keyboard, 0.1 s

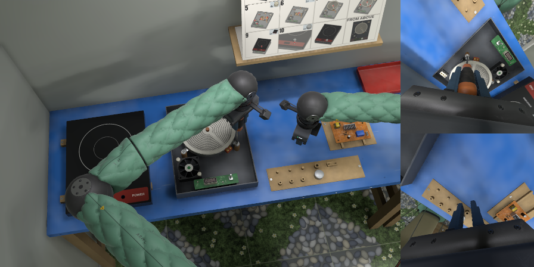R 276 1297 647, 0 100 0, 44 0 90, 17. L 69 1208 664, 0 100 0, -75 0 -67, 29. Base. Camera 1415, -4 89 46, 100 5 0

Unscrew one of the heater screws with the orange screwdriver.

L> e12 x29
